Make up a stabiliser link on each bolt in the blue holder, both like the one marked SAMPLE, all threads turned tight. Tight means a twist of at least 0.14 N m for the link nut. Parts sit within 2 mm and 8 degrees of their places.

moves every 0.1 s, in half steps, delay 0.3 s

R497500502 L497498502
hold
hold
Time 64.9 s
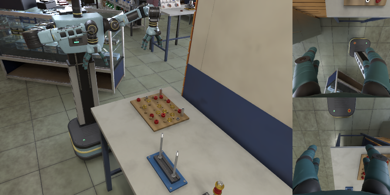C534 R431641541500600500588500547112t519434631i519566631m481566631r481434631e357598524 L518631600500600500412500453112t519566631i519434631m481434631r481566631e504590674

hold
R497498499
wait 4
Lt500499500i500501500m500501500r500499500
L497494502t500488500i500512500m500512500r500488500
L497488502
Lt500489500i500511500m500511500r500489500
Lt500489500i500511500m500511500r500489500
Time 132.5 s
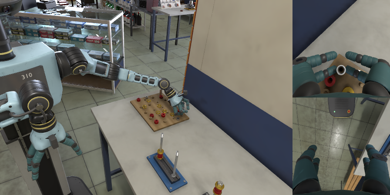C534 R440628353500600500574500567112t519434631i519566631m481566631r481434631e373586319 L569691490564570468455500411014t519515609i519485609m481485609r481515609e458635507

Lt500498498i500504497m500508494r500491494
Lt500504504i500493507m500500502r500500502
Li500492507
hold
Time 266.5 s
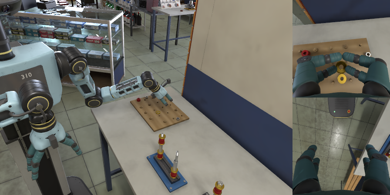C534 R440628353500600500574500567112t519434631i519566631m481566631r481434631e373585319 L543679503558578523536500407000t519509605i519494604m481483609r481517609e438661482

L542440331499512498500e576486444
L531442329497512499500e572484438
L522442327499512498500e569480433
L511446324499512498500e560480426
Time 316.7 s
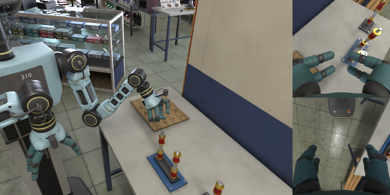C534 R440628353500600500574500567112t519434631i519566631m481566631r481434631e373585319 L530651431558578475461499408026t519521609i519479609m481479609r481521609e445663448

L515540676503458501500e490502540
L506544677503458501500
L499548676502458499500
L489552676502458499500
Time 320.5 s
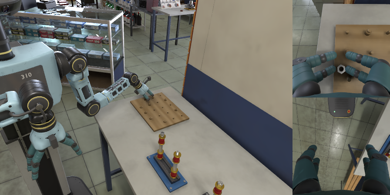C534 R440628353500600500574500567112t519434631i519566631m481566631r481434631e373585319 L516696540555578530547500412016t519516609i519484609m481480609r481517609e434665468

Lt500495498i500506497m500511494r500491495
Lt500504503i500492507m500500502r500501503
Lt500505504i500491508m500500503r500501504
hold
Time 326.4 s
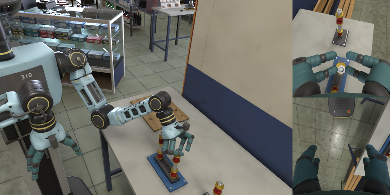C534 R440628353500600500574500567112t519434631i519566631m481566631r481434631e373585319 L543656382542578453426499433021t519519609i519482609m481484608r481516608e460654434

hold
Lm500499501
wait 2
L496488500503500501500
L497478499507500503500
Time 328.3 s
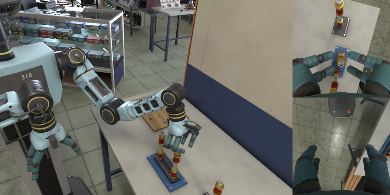C534 R440628353500600500574500567112t519434631i519566631m481566631r481434631e373585319 L543649383523594475426500433026t519521609i519479609m481479609r481521609e474639427

Lm500500501r500501501
Lt500505507i500495507m500495507r500505507
Lt500518518i500481518m500481518r500519518
Lt500533521i500465521m500465521r500535521
Lt500537515i500464516m500465516r500536516
Lt500525506i500471507m500471507r500529507
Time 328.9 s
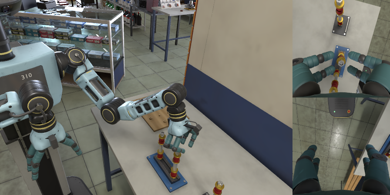C534 R440628353500600500574500567112t519434631i519566631m481566631r481434631e373585319 L543649383523594475426500433028t519522610i519478610m481478610r481522610e474639427

Li500484501r500516501
Lt500505499
hold
Lt500497500i500506500m500505500r500495500
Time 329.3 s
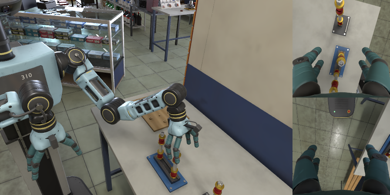C534 R440628353500600500574500567112t519434631i519566631m481566631r481434631e373585319 L543649383523594475426500433107t519562632i519439632m481439632r481561632e474639427

L497496499t500488500i500512500m500512500r500488500
L497494499
Lt500490499i500511499m500510499r500490499
Lt500490499i500511499m500510499r500490499
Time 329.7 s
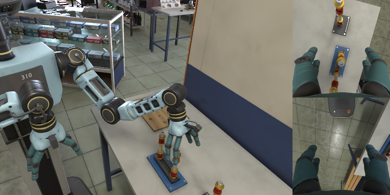C534 R440628353500600500574500567112t519434631i519566631m481566631r481434631e373585319 L543649383523594475426500433104t519560632i519440632m481439632r481561632e474639427

Lt500489500i500511500m500510500r500489500
Lt500488500i500512500m500511500r500488500
Lt500487500i500513500m500512500r500488500
Lt500488500i500512500m500511500r500488500
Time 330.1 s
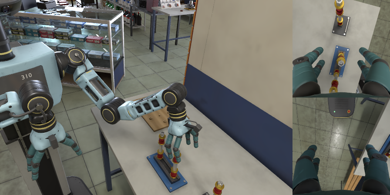C534 R440628353500600500574500567112t519434631i519566631m481566631r481434631e373585319 L543649383523594475426500433081t519548631i519451631m481450631r481550631e474639427

Lt500488500i500512500m500511500r500488500
R497496499 L497496502t500488500i500512500m500512500r500488500
R497486499e500488500 L497484502t500489500i500512500m500512500r500488500e503486501
R497468499e501472502 L498468501t500495500i500510500m500512500r500489500e503468501
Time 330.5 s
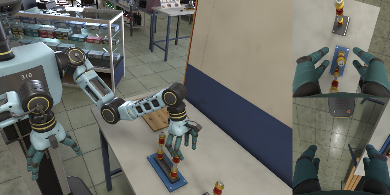C534 R440628353500600500574500567112t519434631i519566631m481566631r481434631e373585319 L543649383523594475426500433052t519533631i519465631m481463631r481537631e474639427

R497450502e501456502 L497448499t500496500i500505500m500506500r500494500e503450498
R497434502e503444501 L496434500i500504500m500506500r500495500e505440497
R497434502e503442501 L496432500t500496499i500505498m500505498r500495498e502438496
R496436500e501442502 L497434502t500492497i500512496m500512496r500488496e503438498
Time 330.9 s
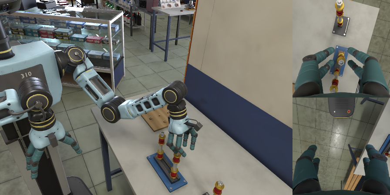C534 R440625353500600500574500567112t519434631i519566631m481566631r481434631e373584319 L543646383523594475426500433029t519522631i519477631m481476631r481524631e474637427

R497442499e501444502 L498440501t500500501i500501500m500501500r500499500e502440499
R497444499e500446500 L498444501t500502501i500498501r500502501e502442499
R498446501e503446501 L497446499e500444500
R497444502e503446501 L497444499e499442498
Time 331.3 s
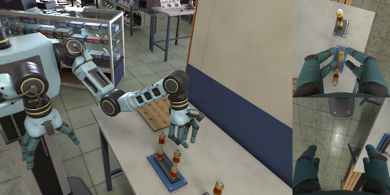C534 R440615353500600500574500567112t519434631i519566631m481566631r481434631e373575319 L543636383523594475426500433015t519516629i519485629m481484629r481516629e475628427

R497450502e502448499 L496448500e497444499
R496462500e502456499 L497462502e497454502
L497478502
hold
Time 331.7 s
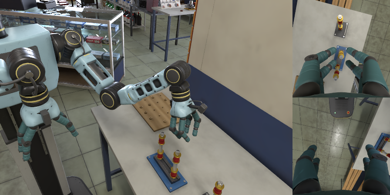C534 R440607353500600500574500567112t519434631i519566631m481566631r481434631e373566319 L543627383523594475426500433023t519520631i519481631m481480631r481519631e475620427

hold
hold
L497510499
L496524500500496500500
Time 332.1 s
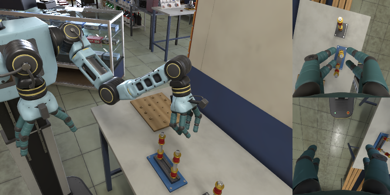C534 R440603353500600500574500567112t519434631i519566631m481566631r481434631e373561319 L543624383523594475426500433023t519520631i519481631m481480631r481520631e474614427

R497498502 L489542502505480504500
L482552505508458509500
L474556507512430519500
L468556509514408526500
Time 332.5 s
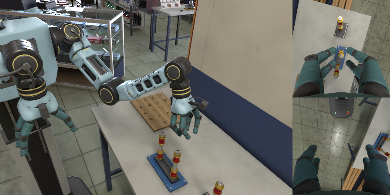C534 R440603353500600500574500567112t519434631i519566631m481566631r481434631e373560319 L543626383523594476427500432023t519520631i519481631m481480631r481520631e474615428

L465552508515394531500
L468550509512390533500
L472546508508398531500
L477546508504412528500
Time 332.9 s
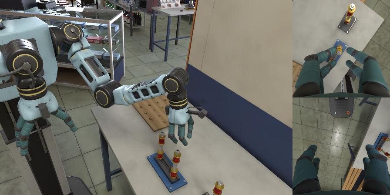C534 R440603353500600500574500567112t519434631i519566631m481566631r481434631e373560319 L539635384519598489457498410023t519520631i519481631m481480631r481520631e470617425

L483540506501436521500
L487536506501460513500
L492524503500478507500
hold
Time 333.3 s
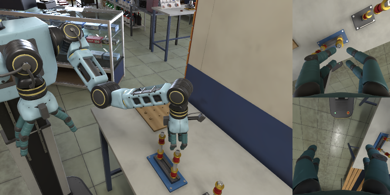C534 R440603353500600500574500567112t519434631i519566631m481566631r481434631e373560319 L535644386503600500513500401023t519520631i519481631m481480631r481520631e468613419

hold
hold
hold
L497508502
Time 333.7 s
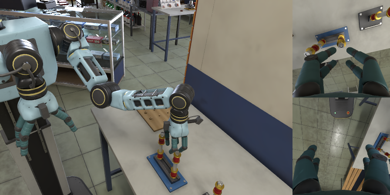C534 R440603353500600500574500567112t519434631i519566631m481566631r481434631e373560319 L534647386500600500523500403023t519520631i519481631m481480631r481520631e468613419

L497520502
L497530502
L497536502499498498500
L498532501
L496526500t500495500i500504500m500505500r500496500
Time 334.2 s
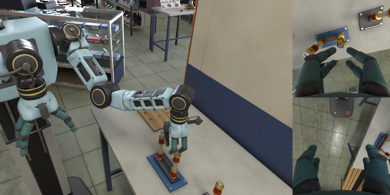C534 R440603353500600500574500567112t519434631i519566631m481566631r481434631e373560319 L534649386500600500523500403023t519520631i519481631m481480631r481520631e467614419

L497514499
Lt500495500m500505500r500495500
Lt500497500i500504500m500504500r500496500
L497500502t500494498i500508497m500509497r500492497
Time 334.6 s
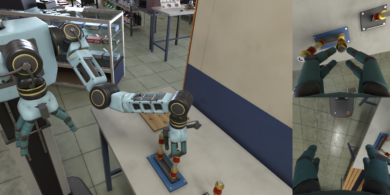C534 R440603353500600500574500567112t519434631i519566631m481566631r481434631e373560319 L534654386500600500524500403020t519518631i519482631m481482631r481518631e466615420

Lt500488495i500519492m500518492r500482492
Lt500484492i500524488m500522488r500478489
Lt500486494i500520491m500514493r500486493
Lr500490495
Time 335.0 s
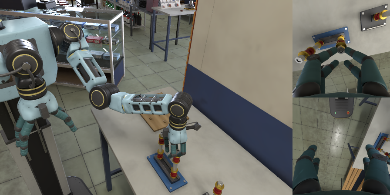C534 R440603353500600500574500567112t519434631i519566631m481566631r481434631e373560319 L534655386500600500524500403014t519515631i519485631m481487631r481514631e466615420

Lt500488496i500518493m500510496r500491496
Lm500509496
Lt500489496i500517493m500508496r500492497
Lt500490496i500515494m500507497r500493497
Lt500491497i500513495m500505498r500495498
Lt500492497i500512496m500503499r500497499
Lt500493497i500510496m500502499r500498499
L498498504m500502499r500499499
Lt500494498i500509497m500501500r500499500
Lm500501499
Lt500492497i500510496m500503498r500497499
hold
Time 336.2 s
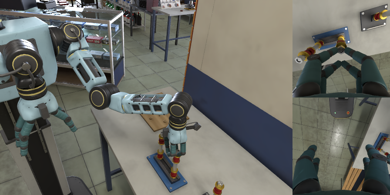C534 R440603353500600500574500567112t519434631i519566631m481566631r481434631e373560319 L534655386500600500524500403012t519514631i519486631m481494628r481507628e466615420

Lm500503499
Lt500493498m500502499r500498499
hold
L497498502500502500500
L495500508500528500500
L497500514502572499500
L498500520502614499500i500509497
L502498525502640499500i500508497
L506498525501650502500m500502499r500499499e531508549
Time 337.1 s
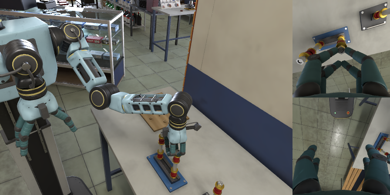C534 R440603353500600500574500567112t519434631i519566631m481566631r481434631e373560319 L534655386500600500516500401012t519515631i519486630m481494628r481507628e466616420

L511500524501654502500m500501500
L516500521501656502500t500494498r500499500
L518500517501658502500i500508497r500499500
L522500512500658500500
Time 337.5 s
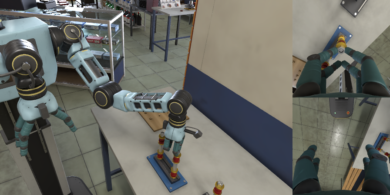C534 R440603353500600500574500567112t519434631i519566631m481566631r481434631e373560319 L535655389501600500447501415012t519514631i519485631m481494628r481507628e469618426

L523498507500658500500
L523498499500658500500
L523500495501656502500t500495498m500500499r500500499
L520498490501656502500i500507498
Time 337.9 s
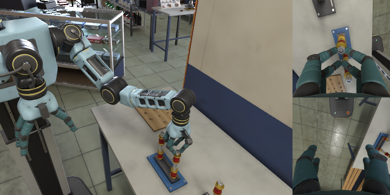C534 R440603353500600500574500567112t519434631i519566631m481566631r481434631e373561319 L538655392501600500400501495013t519514631i519485631m481493629r481508629e476616434

L517500486500656500500
L513500483500656500500t500493497i500510496m500503499r500497499
L508498479500656500500t500491497i500513495m500506498r500494498
L502498477500656500500t500490496i500515494m500507497r500493497
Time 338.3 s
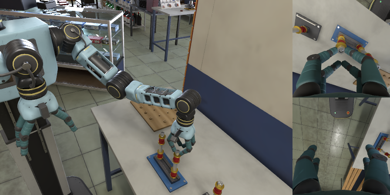C534 R440603353500600500574500567112t519434631i519566631m481566631r481434631e373561319 L542655391500600501423500564013t519514631i519485631m481493628r481508628e480613436

L497498476500656500500
L492498477500658500500r500494498
L486498478500658500500t500491497i500514495m500505498r500495498
L481498481500658500500
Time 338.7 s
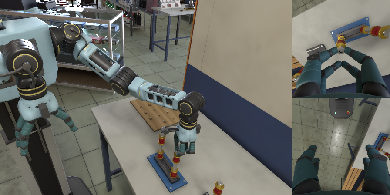C534 R440603353500600500574500567112t519434631i519566631m481566631r481434631e373561319 L543655387500600500508500600012t519513631i519485631m481494628r481507628e484607436

L477498486500656500500
L475498490500656500500t500492497i500513495m500504498r500496498
L471498495500656500500t500493498i500511496m500503499r500497499
L474500500500632500500t500496499i500506498m500502500r500499500
